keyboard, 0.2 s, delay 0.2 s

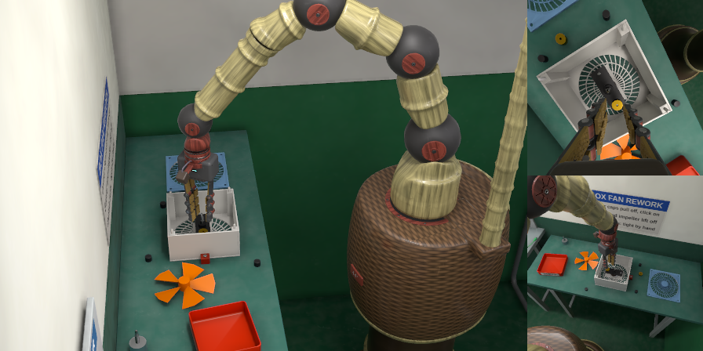R -159 1235 1548, 1 100 0, 93 -1 -36, 30. Base. Camera 1344, 0 59 81, 100 0 0

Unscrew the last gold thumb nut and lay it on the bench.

> d1 f1 s1
